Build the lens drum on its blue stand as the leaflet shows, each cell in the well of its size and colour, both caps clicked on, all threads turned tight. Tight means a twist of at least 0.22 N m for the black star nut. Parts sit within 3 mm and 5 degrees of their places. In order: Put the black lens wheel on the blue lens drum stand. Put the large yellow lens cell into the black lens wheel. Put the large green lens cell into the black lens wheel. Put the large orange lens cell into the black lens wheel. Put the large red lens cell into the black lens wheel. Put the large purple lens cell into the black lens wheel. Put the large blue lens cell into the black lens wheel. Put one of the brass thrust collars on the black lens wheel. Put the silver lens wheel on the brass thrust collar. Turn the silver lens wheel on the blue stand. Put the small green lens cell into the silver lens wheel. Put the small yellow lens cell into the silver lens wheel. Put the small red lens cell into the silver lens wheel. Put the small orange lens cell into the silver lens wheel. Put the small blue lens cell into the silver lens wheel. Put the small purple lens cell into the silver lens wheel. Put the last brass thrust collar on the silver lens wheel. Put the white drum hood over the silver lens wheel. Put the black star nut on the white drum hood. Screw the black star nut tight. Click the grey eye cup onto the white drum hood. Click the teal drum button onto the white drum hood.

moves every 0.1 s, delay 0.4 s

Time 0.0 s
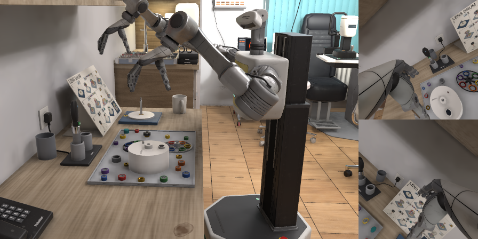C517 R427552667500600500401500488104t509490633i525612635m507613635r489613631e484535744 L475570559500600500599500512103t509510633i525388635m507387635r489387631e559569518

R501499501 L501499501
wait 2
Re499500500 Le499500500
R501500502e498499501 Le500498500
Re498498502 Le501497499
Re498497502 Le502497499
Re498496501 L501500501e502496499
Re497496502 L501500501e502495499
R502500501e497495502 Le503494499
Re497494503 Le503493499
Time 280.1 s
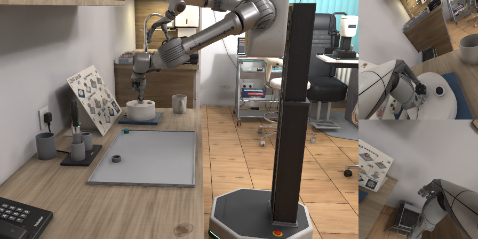C517 R470552791500600500404500526104t509490633i525612635m507613635r489613631e563497839 L450616711500600503533503406014t515472634i516430635m507452568r489453560e496547608

L503498499t501478493i505526490
Lt500480494i504523492
L504497499t500491498i501511497
Lt500501500i499500500
Lt500501500i500499500
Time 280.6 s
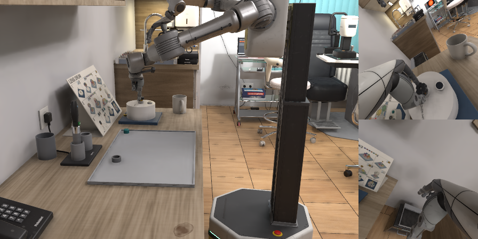C517 R469552791500600500404500526104t509490633i525612635m507613635r489613631e563497839 L449616711500600503509503400014t515472634i516430635m507452568r489453560e492540611

L503497499t500501500
L503490498i500500499
L502480495
L500478485500499500500t499504500i500499500
L498483472500497500500t499507500i500492500m500501505r500502504
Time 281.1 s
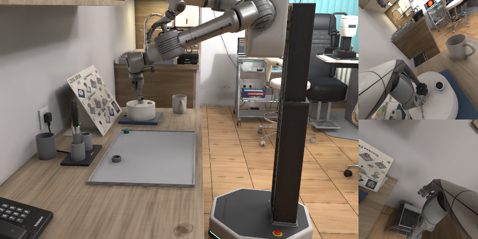C517 R470552791500600500404500526104t509490633i525612635m507613635r489613631e563497839 L449615711500600503508503400018t515473634i516427636m507452568r489453560e492539611

L496492458500493499500i500492500m500502508r500501505
L495499448500488499500m500502508r500501506
L496505443500485500500m500500506r500501506
L496507442500482500500m500499504
L496509442500480500500m500499503r500501504
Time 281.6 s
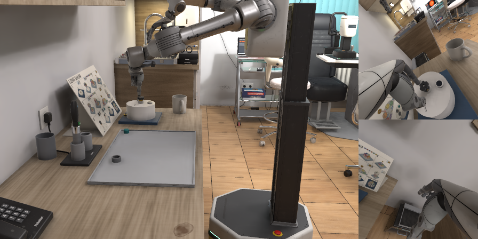C517 R470552791500600500404500526104t509490633i525612635m507613635r489613631e563497839 L449608706499600503510503401022t514477634i516424635m507452569r489454561e492535605

L495510442500479499500r500501502
L495510443500478500500
L495510443499476500500
L496510443499475500500
L495510443499475500500
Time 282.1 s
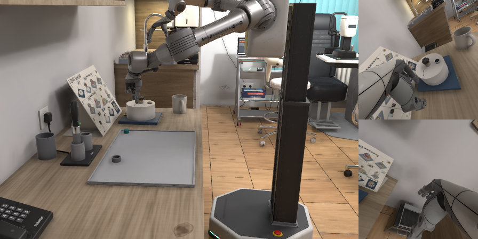C517 R470552791500600500404500526104t509490633i525612635m507613635r489613631e563497839 L447611674499600502541503409028t514480634i516419635m507453580r489456571e504536582

L495510443499475500500
L495510442499474500500e526507481
L495510443500475500500
L494510443500475500500
L495510443499476500500
